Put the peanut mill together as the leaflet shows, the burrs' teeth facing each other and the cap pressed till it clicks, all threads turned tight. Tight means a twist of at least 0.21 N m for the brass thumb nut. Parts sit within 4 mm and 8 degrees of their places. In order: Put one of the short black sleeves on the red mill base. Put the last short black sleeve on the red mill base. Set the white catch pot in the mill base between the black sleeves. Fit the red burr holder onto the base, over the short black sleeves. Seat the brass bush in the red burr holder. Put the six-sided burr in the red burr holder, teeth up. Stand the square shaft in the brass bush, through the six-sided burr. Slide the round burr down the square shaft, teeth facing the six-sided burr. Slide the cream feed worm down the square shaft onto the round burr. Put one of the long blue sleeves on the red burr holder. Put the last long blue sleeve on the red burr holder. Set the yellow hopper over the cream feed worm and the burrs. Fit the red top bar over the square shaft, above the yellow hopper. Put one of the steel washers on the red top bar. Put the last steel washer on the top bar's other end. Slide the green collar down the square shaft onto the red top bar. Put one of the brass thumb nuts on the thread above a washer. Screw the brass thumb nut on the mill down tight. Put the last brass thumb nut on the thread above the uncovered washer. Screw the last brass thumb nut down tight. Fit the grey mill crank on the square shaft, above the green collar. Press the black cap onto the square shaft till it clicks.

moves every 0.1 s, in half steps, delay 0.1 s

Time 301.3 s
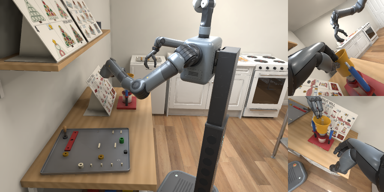C523 R520617678522594473402522497040t517518624i526575625m506575624r485575621e622578687 L468628623526581553465559427000t517460623i524447625m506446624r486458556e499604513

L502538499
L501518497
hold
hold
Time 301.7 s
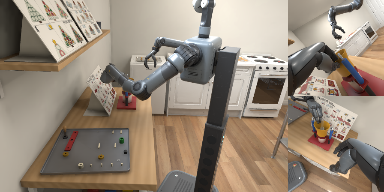C523 R520617678522594473402522497040t517518624i526575625m506575624r485575621e622578687 L468636623526581553465558427000t517460623i524447625m506446624r486458556e501607514

hold
hold
L501502502499500503500
L500504504499500506500
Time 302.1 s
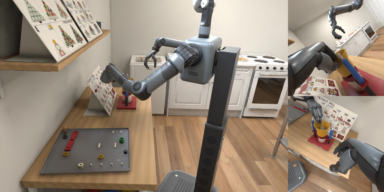C523 R520617678522594473402522497040t517518624i526575625m506575624r485575621e622578687 L468636623525581552464558427000t517460623i524447625m506446624r486458556e501607514

L501506502
L500504500
L500504500
L500504500
